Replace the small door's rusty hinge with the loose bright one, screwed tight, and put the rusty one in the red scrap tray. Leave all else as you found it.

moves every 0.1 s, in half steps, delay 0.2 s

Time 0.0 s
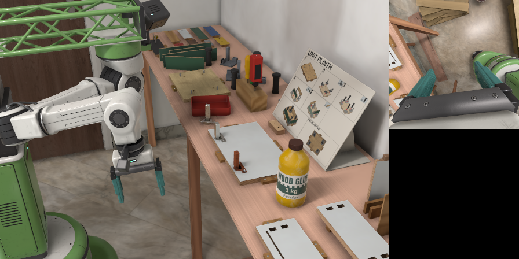C531 R462680477512599491401511487094e377645513

hold
R500496500
R500490500e500490500
R500482500e500480500
R500472500e500472500
R500464500e500464500
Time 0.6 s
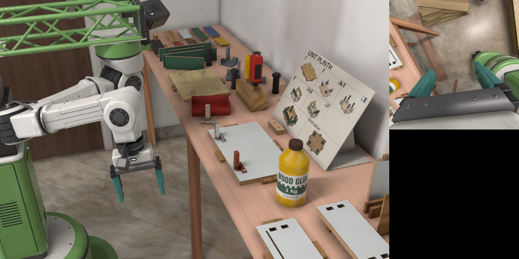C531 R462678477512599491401511487094e377643513

R500456500e500458500
R500448500e500454500
R500454500e500458500
R500462500e500464500
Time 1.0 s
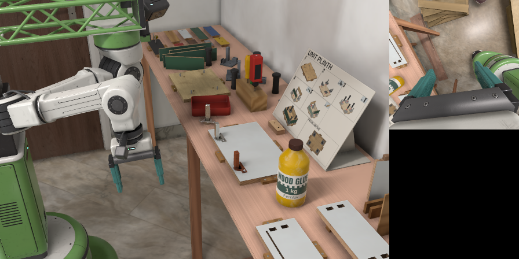C531 R462669477512599491401511487094e377634513

R500466500e501468497
R500464500e500464500
R500464500e498462501
R498458501e500458500
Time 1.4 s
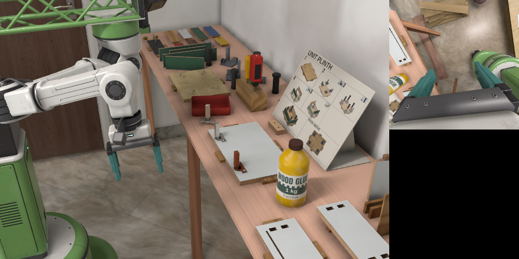C531 R462660477512599491401511487094e377626513

R500454500e500456500
R500460500e500460500
R500464500e500464500
R500464500e500464500
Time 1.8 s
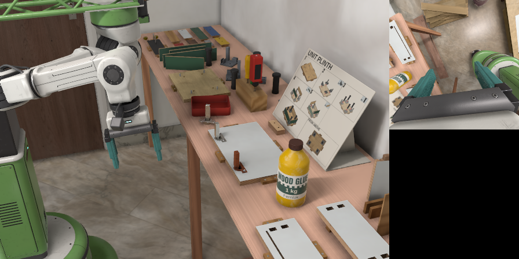C531 R461651477512599491401511487094e377617513

R500466500e500466500
R500466500e500466500
R500466500e500466500
R500464500e500466500
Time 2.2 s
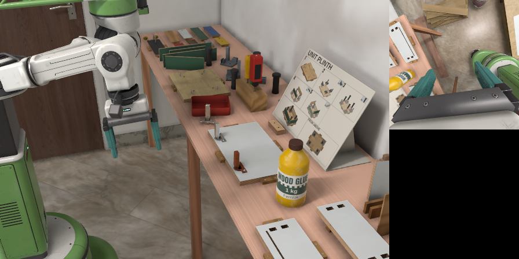C531 R461643477512599491401511487094e377609513

R500468500e501468497
R500464500e500464500
R500460500e500460500
R500458500e500460500
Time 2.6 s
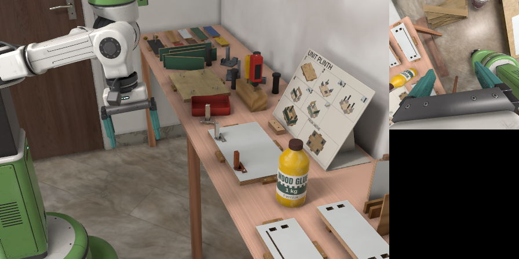C531 R462636477512599491401511487094e377602513

R500464500e500464500
R500468500e500468500
R498468501e500468500
R500462500e500462500
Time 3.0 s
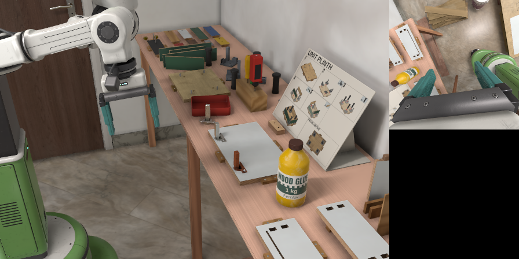C531 R462629477512599491401511487094e377594513

R500460500e500460500
R501462502e500462500
R500466500e500466500
R500472500e500470500
